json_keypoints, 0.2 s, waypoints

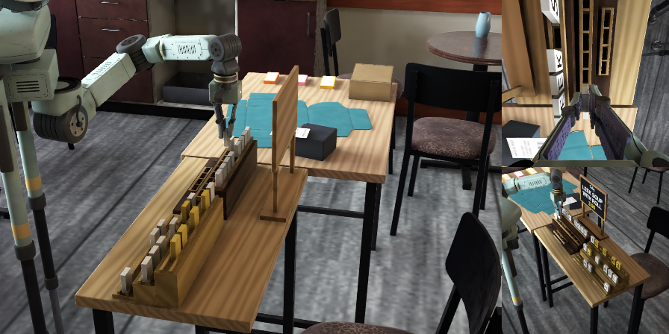R 681 12 136, 0 -1 -100, -91 40 0, 11. Base. Camera 438 -1716 852, 16 89 -43, 98 -18 0
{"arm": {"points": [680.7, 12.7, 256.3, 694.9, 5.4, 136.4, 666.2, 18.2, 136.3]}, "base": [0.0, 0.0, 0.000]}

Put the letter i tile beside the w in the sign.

{"arm": {"points": [684.7, 22.9, 240.3, 697.8, 17.0, 120.3, 670.7, 28.7, 120.4]}}
